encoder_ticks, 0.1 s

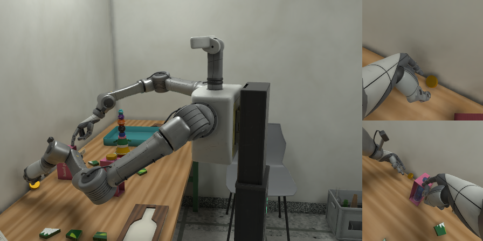R joints 86 49 -89 78 -80 38 -154, 708 -49 950, -15 25 -96, 92 40 -4, 0, tips 27 85 102, 31 119 131, 5 44 70, -11 40 64. L joints 46 37 -48 85 25 -59 120, 823 186 856, 39 -59 -71, -67 -71 22, 34, tips 13 -16 134, 16 -85 136, 7 -47 81, -11 -43 72. Torso joints 683. Base. Camera -230 1355 1494, 29 -92 -26, -95 -30 -1
3026,2605,1040,2932,1134,2481,299,0,27,85,102,31,119,131,5,44,70,-11,40,64,2575,2472,1503,3015,2330,1373,3411,34,13,-16,134,16,-85,136,7,-47,81,-11,-43,72,683,0,0,2048

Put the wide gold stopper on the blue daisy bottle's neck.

3026,2603,1040,2929,1136,2485,298,0,27,85,102,30,117,131,6,44,70,-11,41,64,2583,2426,1516,2979,2288,1302,3492,34,13,-16,134,16,-86,136,7,-47,81,-11,-43,71,683,0,0,2048
